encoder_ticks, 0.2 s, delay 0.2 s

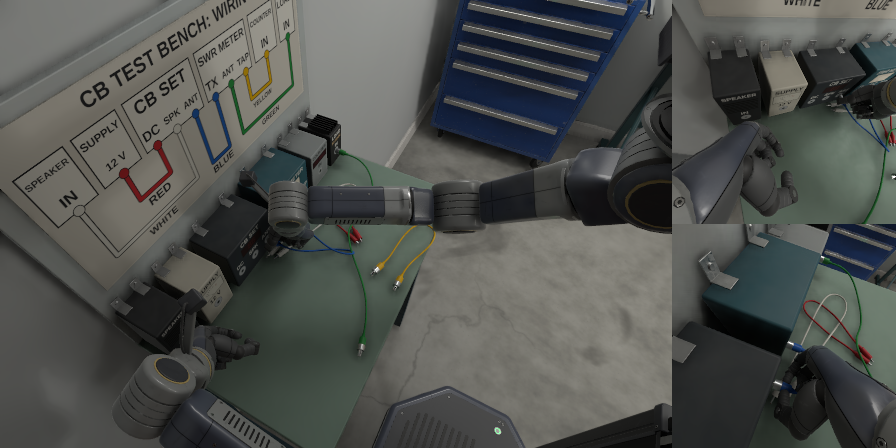R joints 8 46 -47 58 11 -88 132, 619 -123 887, 35 37 -86, -3 -91 -41, 1, tips 17 36 105, 18 58 107, 7 45 62, -10 43 56, -22 42 51. L joints 13 33 -15 76 39 -93 24, 519 93 951, -42 -58 -70, -88 8 47, 11, tips 17 -28 106, 18 -66 108, 6 -43 74, -10 -40 66, -21 -39 60. Torso joints 670. Base. Camera 270 230 1602, 29 -53 -80, -88 -47 -1
2140,2573,1517,2714,2176,1050,3554,1,17,36,105,18,58,107,7,45,62,-10,43,56,-22,42,51,2198,2425,1875,2915,2490,988,2322,11,17,-28,106,18,-66,108,6,-43,74,-10,-40,66,-21,-39,60,670,0,0,2048

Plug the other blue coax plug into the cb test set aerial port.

2125,2593,1523,2677,2183,1069,3549,0,20,56,92,23,35,91,7,45,63,-11,43,56,-21,41,52,2197,2429,1876,2908,2491,990,2321,12,17,-28,107,18,-66,108,7,-43,75,-10,-40,66,-21,-39,60,670,0,0,2048
